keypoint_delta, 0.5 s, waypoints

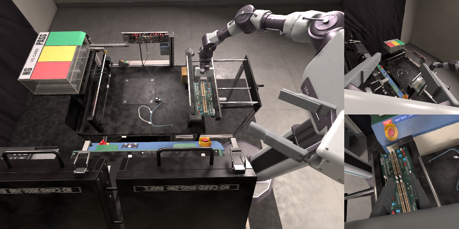R 189 988 695, -3 75 -66, -100 0 5, 36. L 188 312 169, -68 29 67, 72 10 69, 104. Camera 1264, -1 89 46, 100 1 0

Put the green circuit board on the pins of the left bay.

R511505502510498500510498493 L500500500500500500500500500
